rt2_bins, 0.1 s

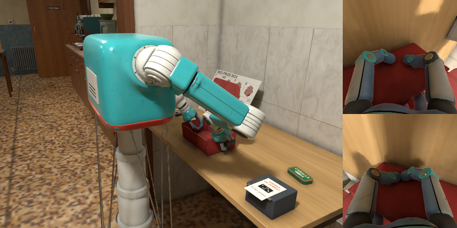R 444 -63 35, 51 20 -84, -67 70 -24, 11, tips 0 -8 117, 11 0 117, 0 16 118, -16 0 119. L 442 173 40, 55 -25 -80, 67 70 25, 10, tips 0 16 119, 19 0 118, 0 -8 119, -8 0 119. Base. Camera -287 -997 607, 41 85 -34, 90 -43 -1

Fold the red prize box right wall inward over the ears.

0 128 128 128 128 128 128 255 128 128 128 128 128 128 128 128 128 128 128 128 128 128 128 128 128 128 255 128 128 128 128 128 128 128 128 128 128 128 128 128 128 128
